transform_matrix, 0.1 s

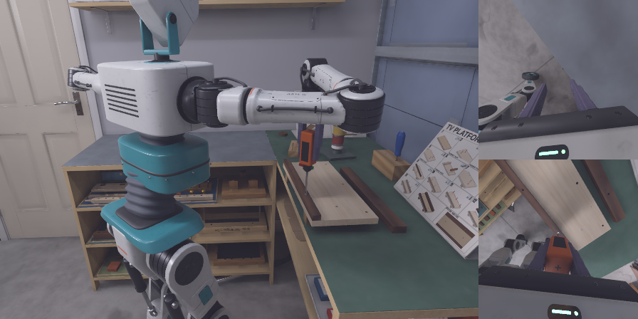R 372 -306 211, -2 0 -100, -1 -100 0, 42. L 297 420 97, 0 0 -100, 96 27 0, 60. Base. Camera -416 -759 542, 67 65 -36, 69 -73 -2
right matrix: 1.000 -0.009 -0.025 0.372 -0.009 -1.000 -0.004 -0.306 -0.025 0.004 -1.000 0.211; gripper: 0.042
left matrix: -0.274 0.962 -0.002 0.297 0.962 0.274 0.000 0.420 0.001 -0.002 -1.000 0.097; gripper: 0.060
base: 0.000 0.000 0.000

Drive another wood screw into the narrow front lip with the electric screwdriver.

right matrix: 1.000 -0.016 -0.017 0.376 -0.016 -1.000 0.000 -0.302 -0.017 0.000 -1.000 0.231; gripper: 0.032
